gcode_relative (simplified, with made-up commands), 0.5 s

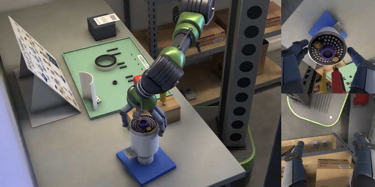R 116 -245 656, 6 15 -99, 91 40 12, 126, tips 0 -75 146, 12 74 147, -12 74 147. L 340 734 1027, -1 0 -100, 96 -28 -1, 101, tips 0 60 145, 12 -58 146, -12 -58 146. Base. Camera 298 1639 1902, 4 -77 -63, -100 -1 -4

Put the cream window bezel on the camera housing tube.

T2 G91 G1 X6.5 Y-4.9 Z39.3 A0.0 B0.1 C-1.6 S100.8
